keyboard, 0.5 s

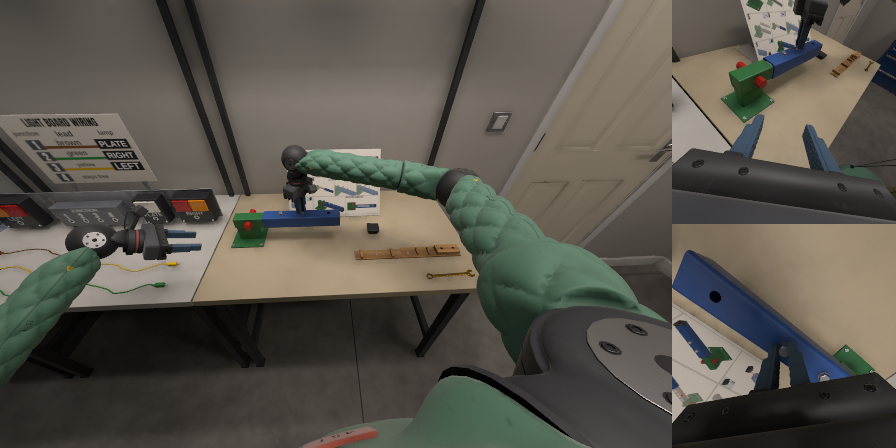R -133 535 688, -1 100 0, -57 -1 -82, 13. L -433 495 479, 67 52 53, 62 0 -79, 55. Camera 676, 0 66 75, 100 0 0

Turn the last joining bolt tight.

R> e40 x13
